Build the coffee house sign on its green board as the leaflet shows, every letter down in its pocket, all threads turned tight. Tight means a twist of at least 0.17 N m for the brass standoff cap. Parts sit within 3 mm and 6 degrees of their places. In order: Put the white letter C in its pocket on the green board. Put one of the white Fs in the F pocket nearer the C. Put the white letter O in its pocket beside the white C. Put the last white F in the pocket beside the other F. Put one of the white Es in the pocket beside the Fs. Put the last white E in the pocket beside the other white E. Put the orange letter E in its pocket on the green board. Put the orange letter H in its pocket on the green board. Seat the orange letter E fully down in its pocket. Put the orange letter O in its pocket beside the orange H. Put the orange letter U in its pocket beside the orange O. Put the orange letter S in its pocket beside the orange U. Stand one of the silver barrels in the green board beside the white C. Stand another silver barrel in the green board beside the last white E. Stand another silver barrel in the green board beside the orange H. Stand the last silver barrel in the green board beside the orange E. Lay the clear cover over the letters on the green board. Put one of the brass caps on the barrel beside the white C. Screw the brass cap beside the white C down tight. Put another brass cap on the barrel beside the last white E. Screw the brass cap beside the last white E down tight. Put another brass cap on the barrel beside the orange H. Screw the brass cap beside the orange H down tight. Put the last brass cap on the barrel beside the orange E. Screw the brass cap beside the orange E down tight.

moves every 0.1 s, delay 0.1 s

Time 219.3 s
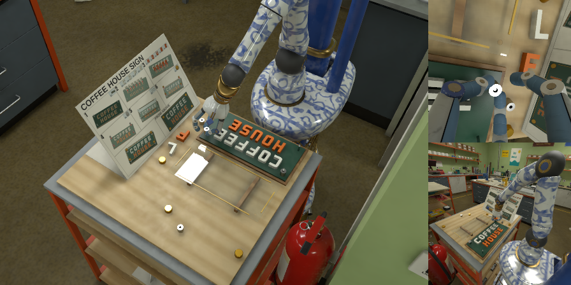C551 R495784494464593493436481574024t500483647i522512646m485509647e563671539

R500505500t500506498m503494497
R500505501t500507497m506494498
R500505501
R500505501
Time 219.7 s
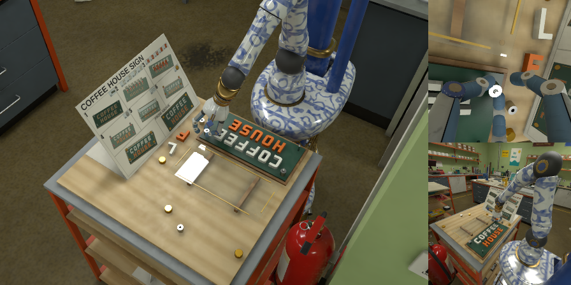C551 R495787494464593493436481574023t500484647i522512646m484508646e562672538

R500504501
hold
hold
Rt500501500m502499500
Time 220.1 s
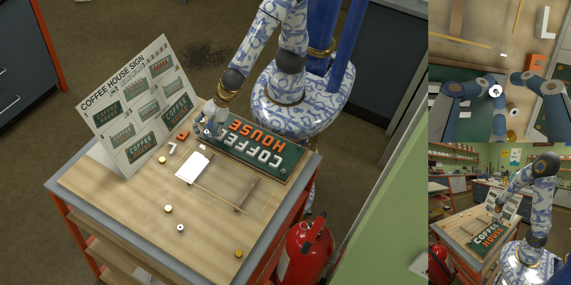C551 R495788494464593493436481574023t500484647i522512646m485509647e561672537

Rt500501500m501500500
R500499500t500499500m499500500
Ri501501500
Rt500499499i502501500m498500499
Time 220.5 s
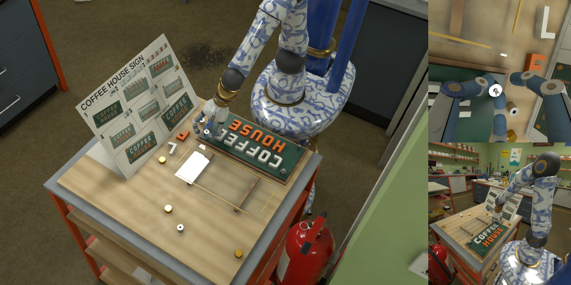C551 R495788494464593493436481574025t500482647i522512646m484510647e561672537

Rt500498499i503502500m497501499
R500499500t500494500i504503500m494503500
R500497500t500493500i503502500m496503500
R500489500t500495500i501500500
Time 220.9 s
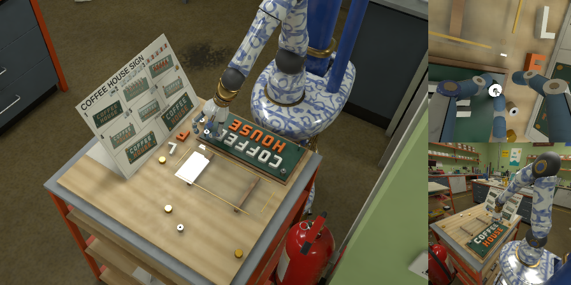C551 R495787494464593493436481574033t500478647i525515646m480511646e561672537

R500481498i498499500
R497476487500497500500i497498500
R493476473500493500500i496498500
R490484458501490499500
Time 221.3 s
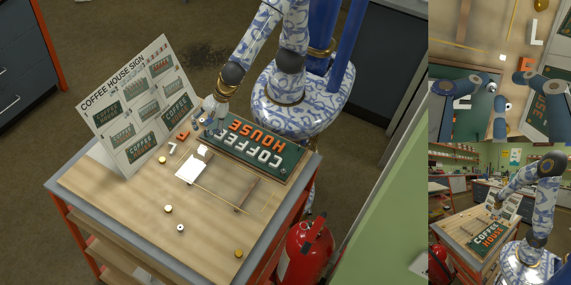C551 R495779490464593492433481572036t500475647i524514646m479513646e564671540

R488494447501488498500
R487500442500486498500e476511468
R486500442500485499500
R486499443499485499500
